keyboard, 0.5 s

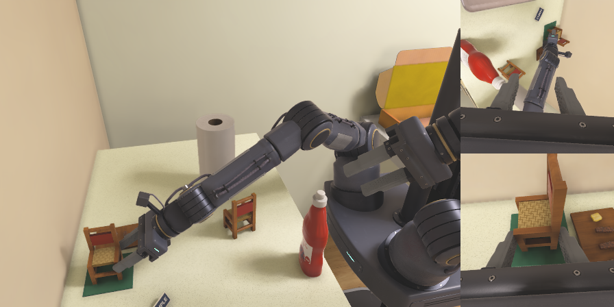R -267 633 569, -82 55 -17, -20 0 98, 57. L 212 351 476, -76 63 19, -65 -75 -10, 50. Base. Camera 686, -1 53 85, 100 2 0

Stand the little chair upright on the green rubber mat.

R> f4 x10
